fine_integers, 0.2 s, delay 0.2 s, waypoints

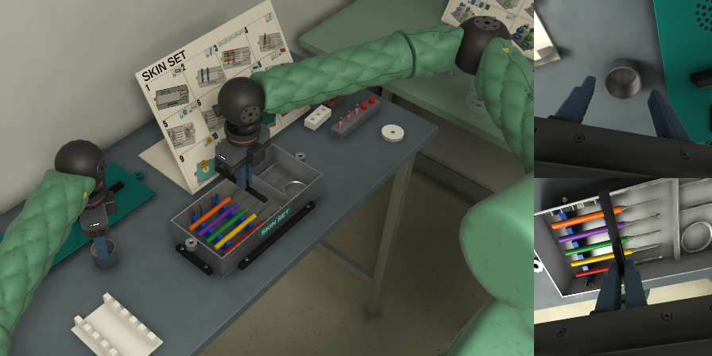R 710 -22 134, 0 -1 -100, 19 -98 1, 7. L 800 269 71, 0 0 -100, 95 -32 0, 66. Camera -65 519 1099, 56 -43 -71, -60 -80 1
71027,-2231,13433,31179,3016,-37,663,79990,26887,7087,-25538,-18282,-7,6588

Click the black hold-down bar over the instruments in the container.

69645,2601,10433,31292,2867,18,35,79938,26947,7156,-25536,-18286,-24,6672
